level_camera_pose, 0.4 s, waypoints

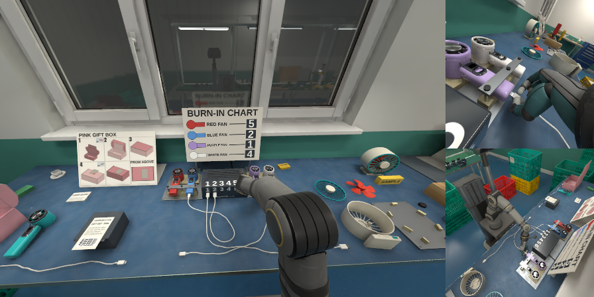R 191 570 499, 2 91 41, 100 -5 7, 3, tips 14 27 91, 15 47 92, 5 38 52. Base. Camera 617, 0 53 85, 100 0 0
R548643375502591541600495507003t500500500i500500500m500500500 B500500500

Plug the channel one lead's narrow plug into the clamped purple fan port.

R548642376502591541600495506000t504523483i505480484
